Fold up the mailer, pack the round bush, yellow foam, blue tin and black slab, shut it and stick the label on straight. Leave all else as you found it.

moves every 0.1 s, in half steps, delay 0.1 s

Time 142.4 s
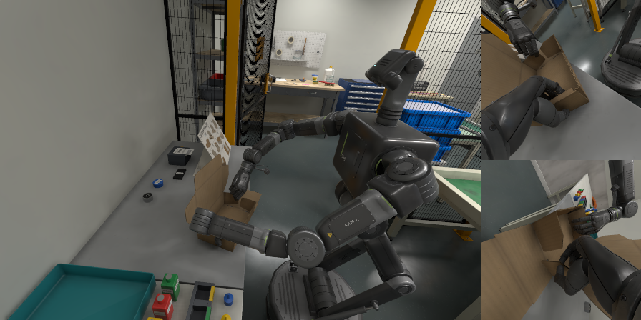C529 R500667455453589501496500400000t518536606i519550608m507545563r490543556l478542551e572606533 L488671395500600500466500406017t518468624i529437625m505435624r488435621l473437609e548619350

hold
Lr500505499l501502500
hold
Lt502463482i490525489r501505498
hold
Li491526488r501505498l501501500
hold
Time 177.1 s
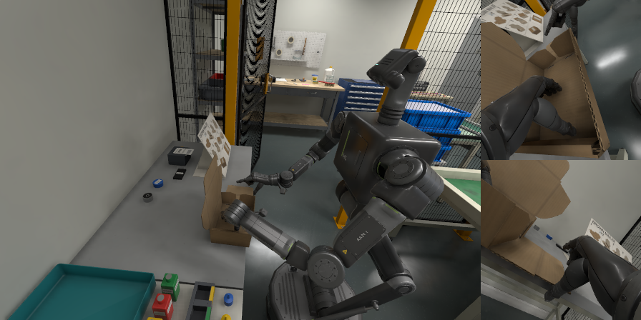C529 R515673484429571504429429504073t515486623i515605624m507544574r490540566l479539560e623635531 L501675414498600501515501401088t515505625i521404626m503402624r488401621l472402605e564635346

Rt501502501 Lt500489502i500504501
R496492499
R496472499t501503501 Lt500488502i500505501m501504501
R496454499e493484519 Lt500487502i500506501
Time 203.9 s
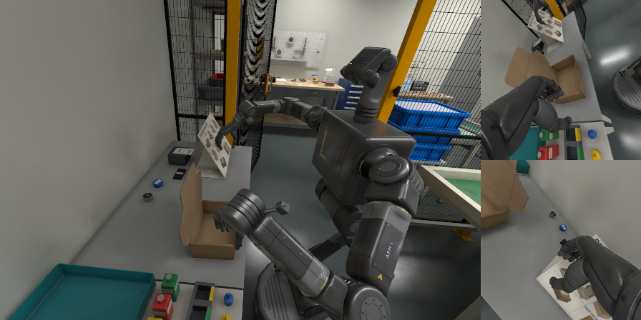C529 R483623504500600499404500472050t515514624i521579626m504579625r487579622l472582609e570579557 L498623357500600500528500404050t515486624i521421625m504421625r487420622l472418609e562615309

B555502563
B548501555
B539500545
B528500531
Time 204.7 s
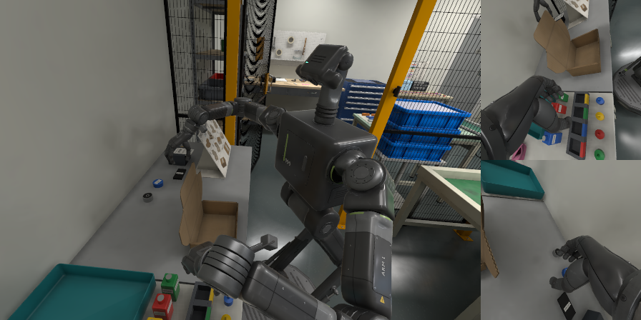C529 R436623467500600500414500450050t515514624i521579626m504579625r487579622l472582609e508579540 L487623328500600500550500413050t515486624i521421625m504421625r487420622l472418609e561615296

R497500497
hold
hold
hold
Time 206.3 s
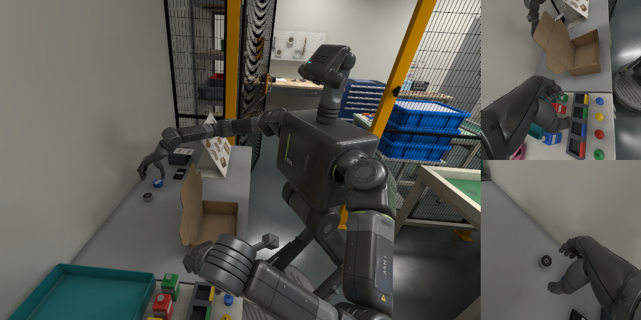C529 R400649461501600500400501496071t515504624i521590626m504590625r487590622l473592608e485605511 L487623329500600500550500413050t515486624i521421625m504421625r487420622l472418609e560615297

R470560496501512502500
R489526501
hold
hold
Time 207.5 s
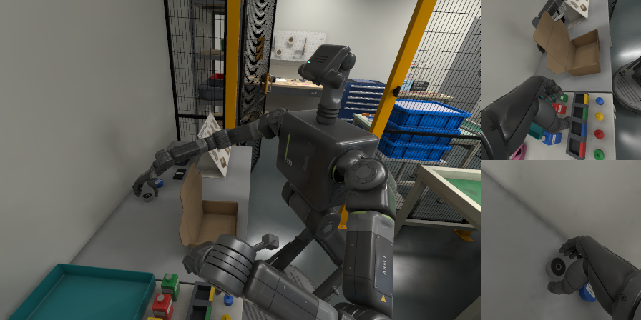C529 R394671460500600500400500503071t515504624i521590626m504590625r487590622l472592608e484612503 L487623329500600500550500413050t515486624i521421625m504421625r487420622l472418609e560615297

hold
R502498501
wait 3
Rt500504500i500499500m500497500r500497500l500497501
Rt500506500i500497500m500495500r500495500l500495501
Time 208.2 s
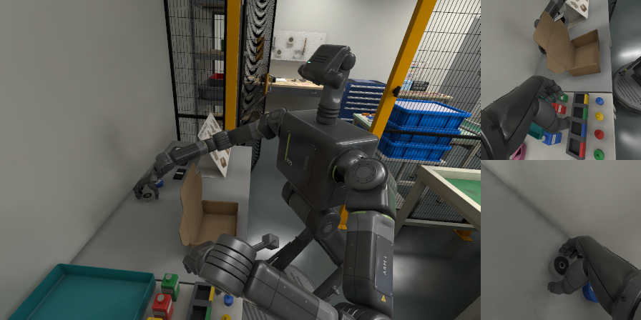C529 R394673460500600500400500503071t515504624i521590626m504590625r487590622l473592608e484613503 L487623329500600500550500413050t515486624i521421625m504421625r487420622l472418609e560615297

Rt500506500m500495500
Rt500505500i500497500m500495500r500495500l500495500
Rt500505500i500497500m500495500r500495500l500495500
Rt500504500i500497500m500495500r500495500l500495500
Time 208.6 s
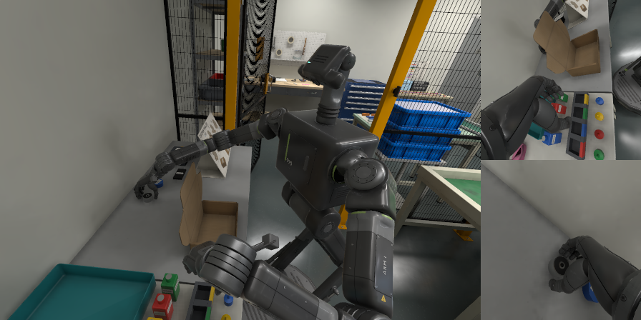C529 R394673460500600500400500503059t515511624i521587626m504584625r487584622l473585609e484613503 L487623329500600500550500413050t515486624i521421625m504421625r487420622l472418609e560615297

Rt500504500i500496500m500495500r500495500l500495500
Rt500504500i500496500m500495500r500495500l500496500
Rt500504500i500496500m500495500r500495500l500496500
Rt500504500i500496500m500495500r500495500l500496500
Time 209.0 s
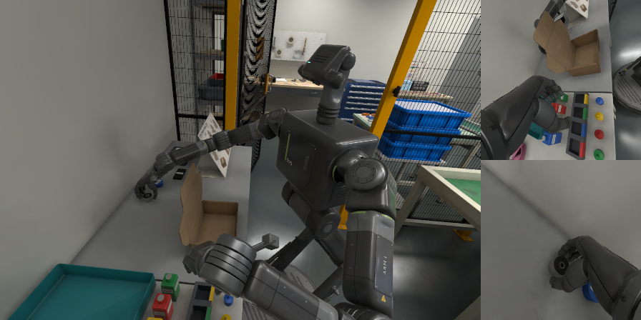C529 R394673460500600500400500503049t515516624i521582626m504578625r487578622l473579609e484613503 L487623329500600500550500413050t515486624i521421625m504421625r487420622l472418609e560615297

Rt500504500i500495500m500500499r500495500l500496500
Ri500495500m500501500r500495500l500495500
Rt500499500i500494500r500495500l500495500
Ri500494499r500495500l500495500
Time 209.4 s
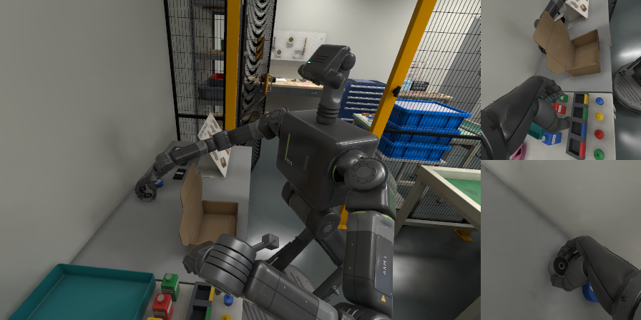C529 R394673460500600500400500503043t515519624i521576626m504577625r488572622l472573609e484613503 L487623329500600500550500413050t515486624i521421625m504421625r487420622l472418609e560615297

Rt500501500i500498500r500499500l500500499
Rt501512498i500494499m500497499r500501500l500501500
Rt502524495i499490498m500494499l500502500
Rt502529492i499485496m500492498
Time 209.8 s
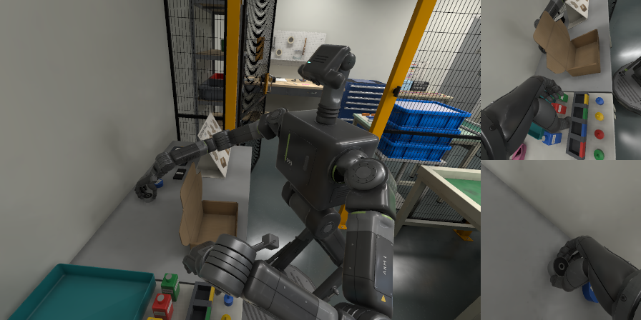C529 R394673460500600500400500503042t515518624i521574626m504577625r488569622l472572609e484613503 L487623329500600500550500413050t515486624i521421625m504421625r487420622l472418609e560615297

Ri499484496
Rt502526493i499481496m501490498r500498500l500498500
hold
Rr500499500
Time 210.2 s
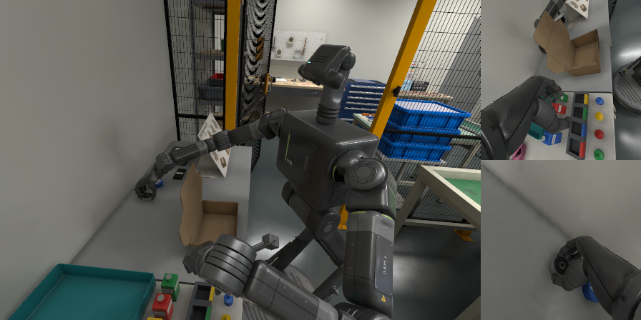C529 R394673460500600500400500503038t515522624i521574626m504576625r488569622l472571609e484613503 L487623329500600500550500413050t515486624i521421625m504421625r487420622l472418609e560615297

hold
hold
R502470501
R504442499
R518410501500490500500
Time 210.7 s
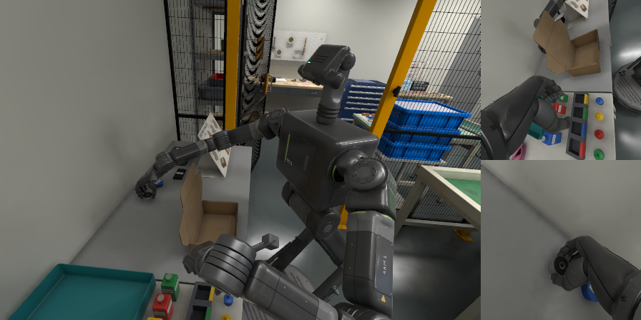C529 R394670460500600500400500504038t515522624i521574626m504575625r488569622l472570609e484612503 L487623329500600500550500413050t515486624i521421625m504421625r487420622l472418609e560615297

R543404504500480500500
R562408509500468500500e527452574
R576422509500462500500e536450579
R583434509501458498500
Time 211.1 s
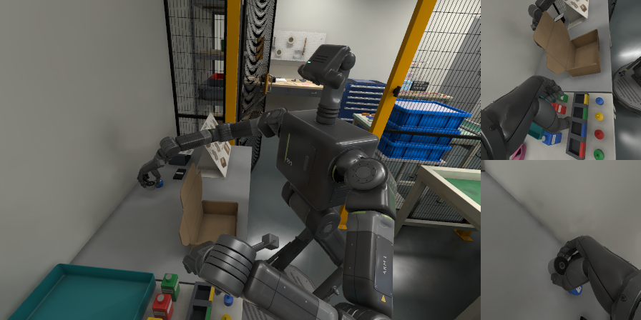C529 R402653461499600500401499489038t515522624i521574626m504575625r488569622l472570609e486605513 L487623329500600500550500413050t515486624i521421625m504421625r487420622l472418609e560615297

R583440507499458498500
R583440509499456498500
R583440509498456499500
R583440509500456500500
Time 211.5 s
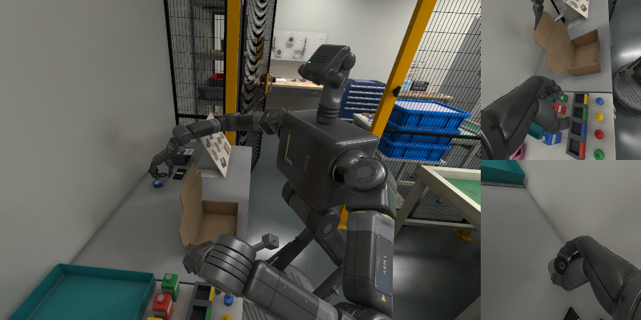C529 R418642463500600500408500462038t515522624i521574626m504575625r488569622l472570609e495596527 L487623329500600500550500413050t515486624i521421625m504421625r487420622l472418609e560615297

R583442509501458498500t501527492
R583442509501458498500
R583442507499458498500
R583440507498456499500
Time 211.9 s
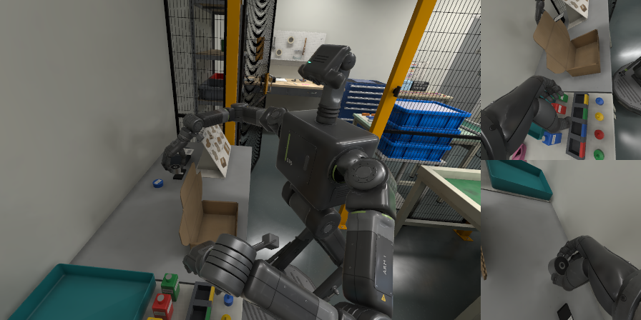C529 R435630465500600500424500435038t515522624i521574626m504576626r488569622l472570609e506583538 L487623329500600500550500413050t515486624i521421625m504421625r487420622l472418609e560615297

R581442509498456499500
R579442508500458500500
R579448506501458498500
R575452501501458498500
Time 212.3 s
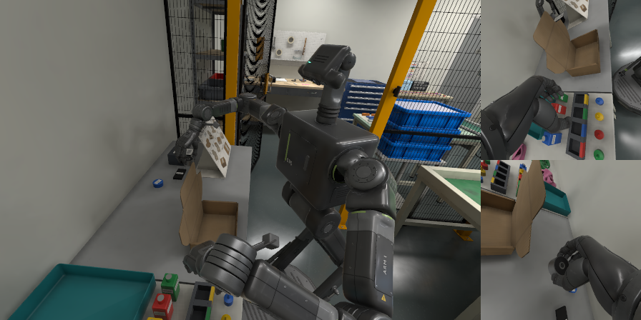C529 R449621466499600500442500418038t515522624i521574626m504576626r488569622l472570609e513574543 L487623329500600500550500413050t515486624i521421625m504421625r487420622l472418609e560615297

R570460497499458498500
R565468491498456499500
R560474486500456500500
R555482482500458500500
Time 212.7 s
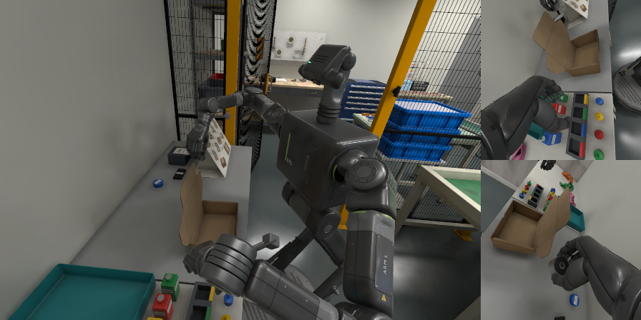C529 R462614465499600500468500405038t515522624i521574626m504576626r488569622l472570609e520567545 L487623329500600500550500413050t515486624i521421625m504421625r487420622l472418609e560615297

R552488479501458498500
R548494476501458498500
R548496470501458498500
R548500464498458499500
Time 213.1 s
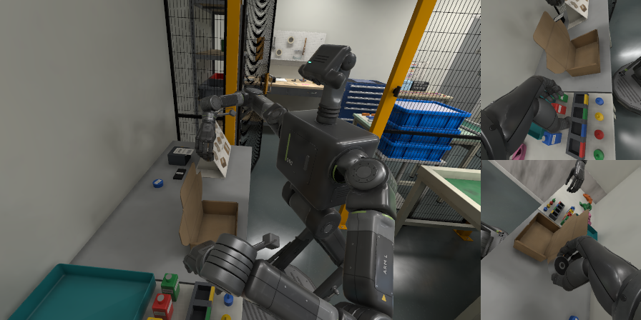C529 R472612461500600500495500400038t515522624i521574626m504576626r488569622l472570609e519568545 L487623329500600500550500413050t515486624i521421625m504421625r487420622l472418609e560615297

R546504457498458499500
R541510437500460500500
R537518415500464500500e410578449
R523526396501476498500e398586429
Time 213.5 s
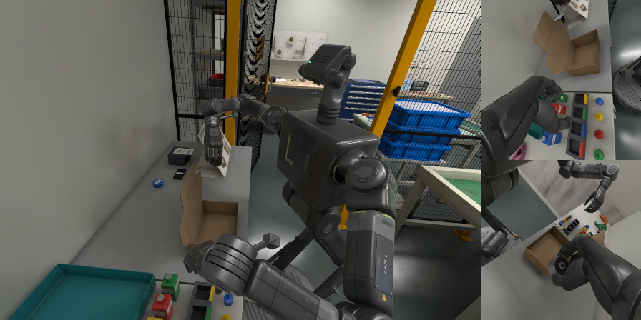C529 R481614449500600500525500403038t515522624i521574626m504576626r488569622l472570609e506580539 L487623329500600500550500413050t515486624i521421625m504421625r487420622l472418609e560615297

R511534389e403580418
R505540387500500500500e413574411
R507546388499508502500e429564413
R512552393498514501500
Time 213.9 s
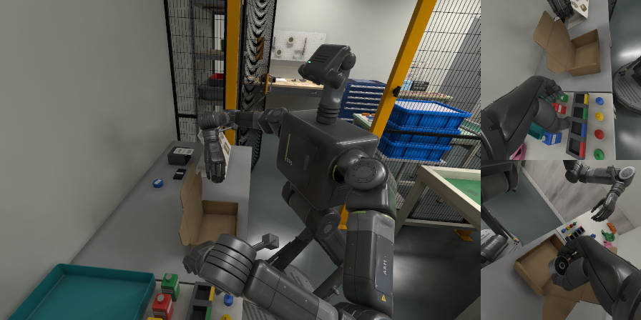C529 R483621431500600501530500404038t515522624i521574626m504576626r488569622l472570609e492591527 L487623329500600500550500413050t515486624i521421625m504421625r487420622l472418609e560615297

R520560400498522499500
R528570408498528499500
R534576412498532501500
R537578415498536501500
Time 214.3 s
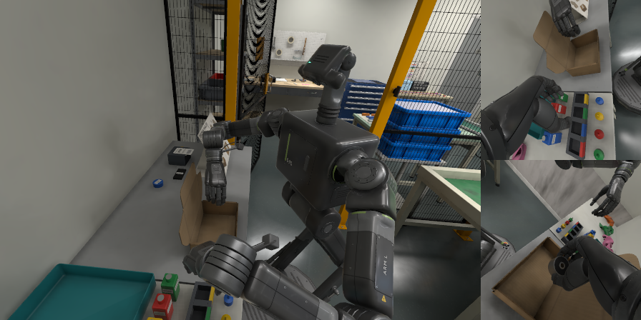C529 R486633411501600501515500401038t514522624i521574626m504576626r488569622l472570609e484603511 L487623328500600500550500413050t515486624i521421625m504421625r487420622l472418609e560615297

R537574423498536501500
R525550449498524499500
hold
R502502501499502502500
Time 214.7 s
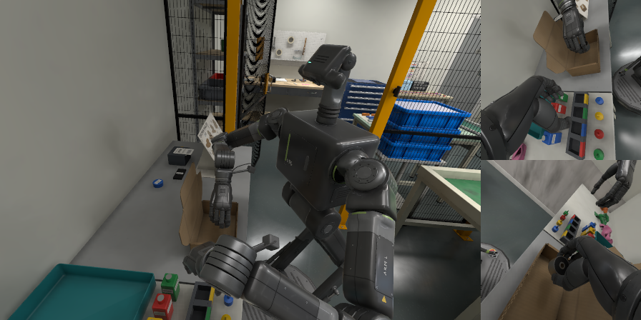C529 R492646398501600500497500400038t514522624i521574626m504576626r488569622l472570609e483615498 L487623328500600500550500413050t515486624i521421625m504421625r487420622l472418609e560615297

R501498504499502502500
Rt503526493m501490497
hold
hold
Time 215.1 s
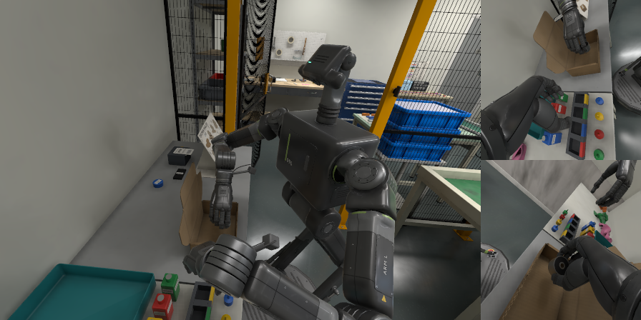C529 R492646398500600500496500400038t515522624i521574626m504575625r488569622l472570609e483616498 L487623328500600500550500413050t515486624i521421625m504421625r487420622l472418609e560615297

hold
hold
R498498506
hold
hold
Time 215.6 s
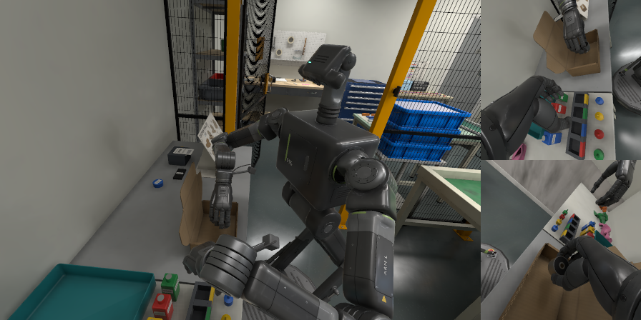C529 R492646399500600500496500400038t515521624i521574626m504575625r488569622l472570609e484615499 L487623328500600500550500413050t515486624i521421625m504421625r487420622l472418609e560615297

R502498501
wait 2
R506530502
R510562503
R509588505
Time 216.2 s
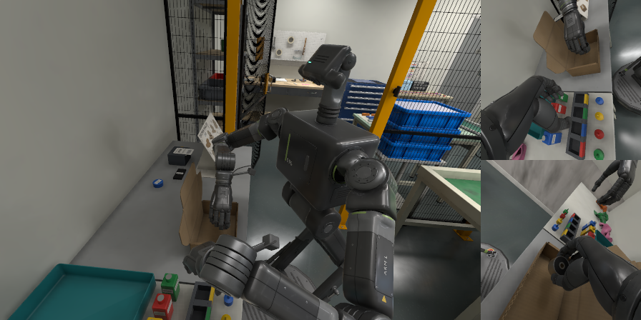C529 R492651399500600500496500400038t515521624i521574626m504575625r488569622l472570609e486618499 L487623328500600500550500413050t515486624i521421625m504421625r487420622l472418609e560615297

R503588503
R501578502
R502562501
R502546501
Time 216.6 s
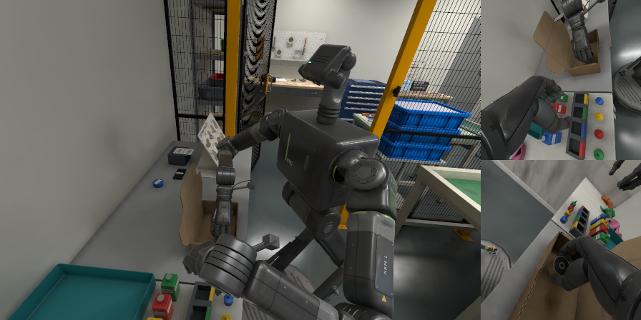C529 R493666399500600500496500400038t515521624i521574626m504575625r488569622l472570609e490622501 L487623328500600500550500413050t515486624i521421625m504421625r487420622l472418609e560615297

R500534500
R500520500
hold
hold
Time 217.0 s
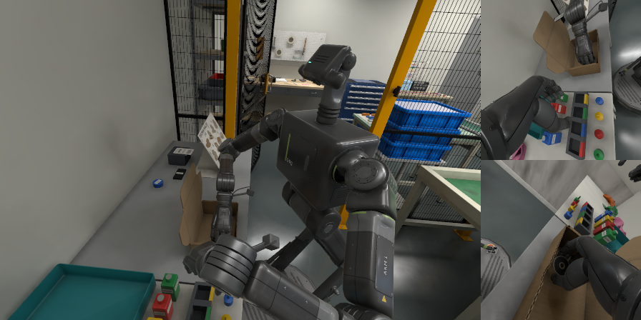C529 R493672399500600500496500400038t515521624i521574626m504575625r488569622l472570609e492625501 L487623328500600500550500413050t515486624i521421625m504421625r487420622l472418609e560615297

R501496502
hold
Rt501514497i500491498m500495498
Rt500501500i500499500m500499500
Rt500499500i500501500m500501500r500501500l500501500
Rt500499500i500502500m500502500r500502500l500502500
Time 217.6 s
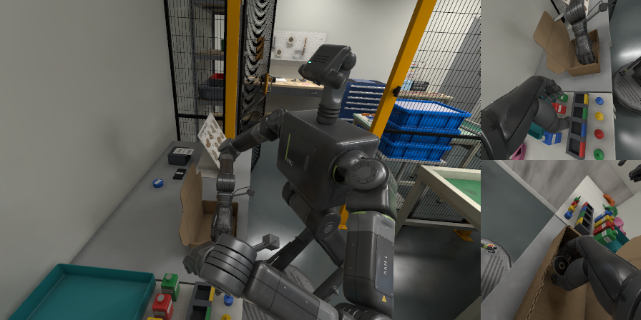C529 R493672399500600500496500400039t515520624i521574626m504576625r488569622l472570609e492625501 L487623328500600500550500413050t515486624i521421625m504421625r487420622l472418609e560615297

Rt500499500i500502500m500503500r500503500l500503500
Rt500498500i500503500m500503500r500504500l500504500
Rt500493500i500505500m500506500r500511500l500511500
Rt500494500m500503500r500509500
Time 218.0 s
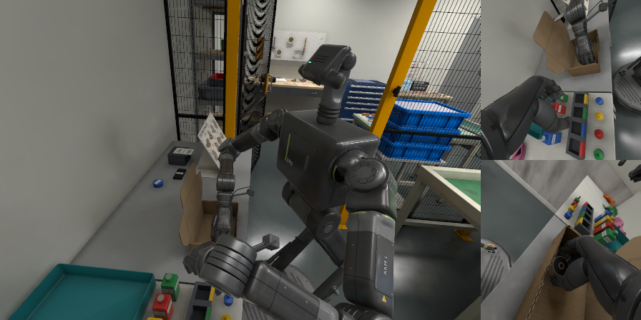C529 R493672399500600500496500400044t515518624i521577626m503579625r487572622l472573609e492625501 L487623328500600500550500413050t515486624i521421625m504421625r487420622l472418609e560615297

Rt500496500i500502500m501500500
Rt500499500
hold
hold
hold
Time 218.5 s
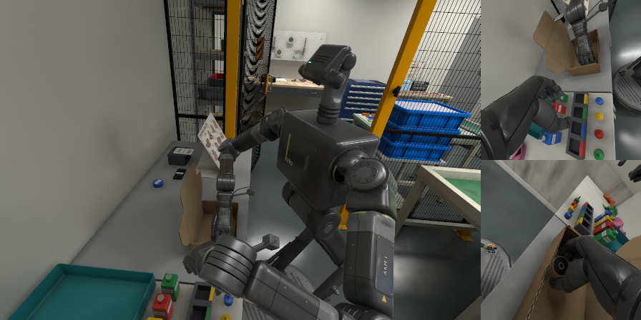C529 R493672399500600500496500400053t515513624i521581626m504580625r487581622l472583609e492625501 L487623328500600500550500413050t515486624i521421625m504421625r487420622l472418609e560615297

hold
E493499
E473496
E443492
E410488
E380484
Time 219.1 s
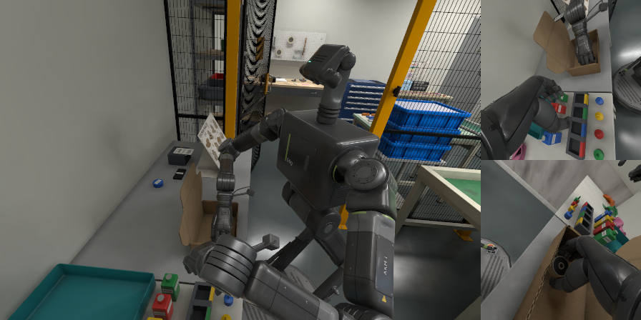C529 R493672399500600500496500400053t515513624i521581626m504580625r487581622l472583609e492625501 L487623328500600500550500413050t515486624i521421625m504421625r487420622l472418609e560615297

E357480
E345478
E342478
E351480
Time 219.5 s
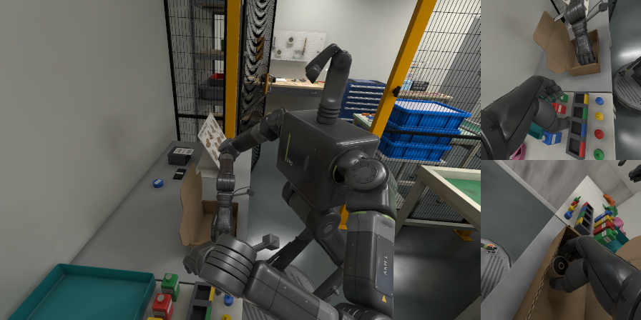C529 R493672399500600500496500400053t515513624i521581626m504580625r487581622l472583609e492625501 L487623328500600500550500413050t515486624i521421625m504421625r487420622l472418609e560615297

E371483
E400486
E436491
hold
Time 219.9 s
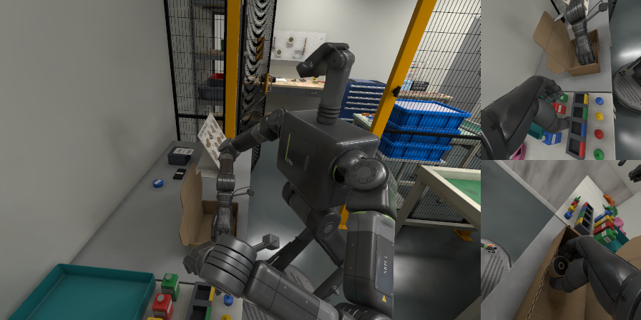C529 R493672399500600500496500400053t515513624i521581626m504580625r487581622l472583609e492625501 L487623328500600500550500413050t515486624i521421625m504421625r487420622l472418609e560615297

hold
hold
hold
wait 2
R500480500 L525476510
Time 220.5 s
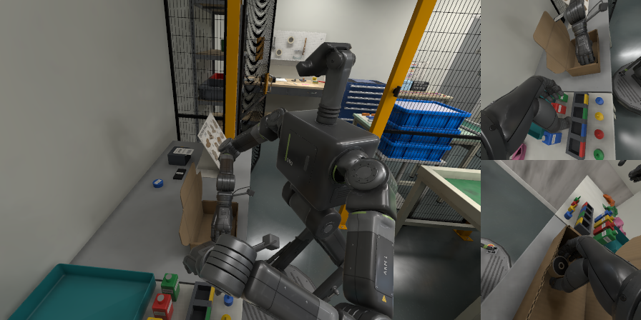C529 R493672399500600500496500400053t515513624i521581626m504580625r487581622l472583609e492625501 L487623328500600500550500413050t515486624i521421625m504421625r487420622l472418609e560615297

R500458500 L549454519
R500428500 L567438525e536466470
R502412501 L568438526e538458466
R502400501 L567436525
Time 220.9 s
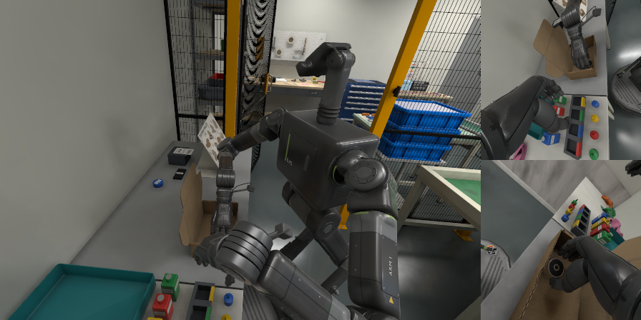C529 R493665399500600500496500400053t515513624i521581626m504580625r487581622l472583609e490623501 L494616331500600500550500413050t515486624i521421625m504421625r487420622l472418609e564613294

R501406503 L561442522
R501436503 L540460514
hold
L502496504
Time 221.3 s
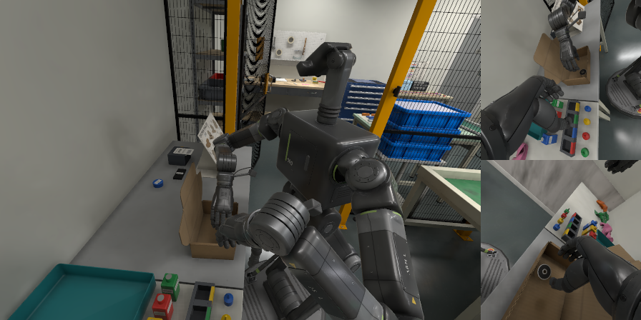C529 R493648399500600500496500400053t515513624i521581626m504580625r487581622l472583609e485617499 L506606335500600500550500413050t515486624i521421625m504421625r487420622l472418609e569606289

hold
hold
hold
hold
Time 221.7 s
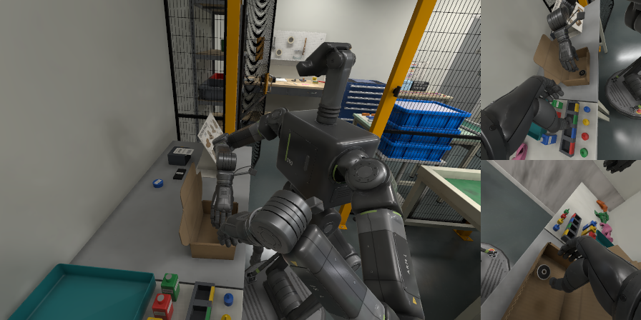C529 R493648399500600500496500400053t515513624i521581626m504580625r487581622l472583609e485617499 L506606335500600500550500413050t515486624i521421625m504421625r487420622l472418609e569606290

L498498503
hold
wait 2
L502498501
Le521474484
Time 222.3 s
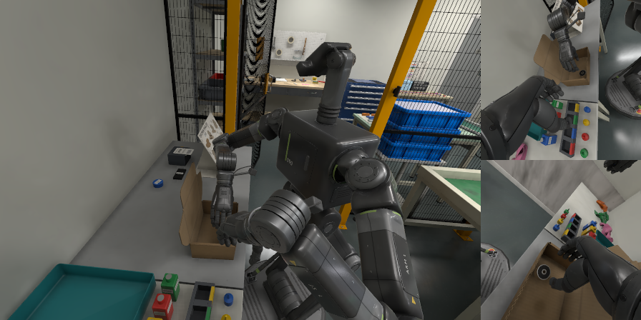C529 R493648399500600500496500400053t515513624i521581626m504580625r487581622l472583609e485617499 L506606335500600500550500413050t515486624i521421625m504421625r487420622l472418609e568606290

Le535446472
Le542430467
Le539430472
Le533438480
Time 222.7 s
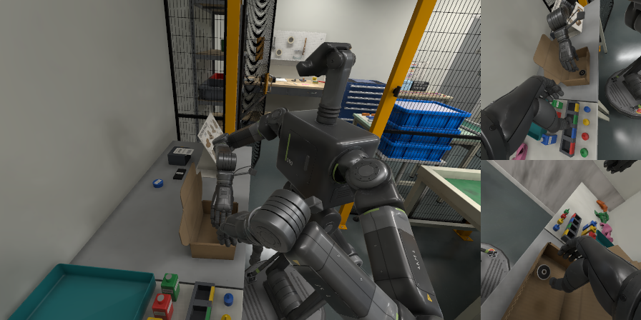C529 R493648399500600500496500400053t515513624i521581626m504580625r487581622l472583609e485617499 L506606335500600500550499413050t515486624i521421625m504421625r487420622l472418609e573598286

Le531438483
Le526444487
Le522448490
Le515454495
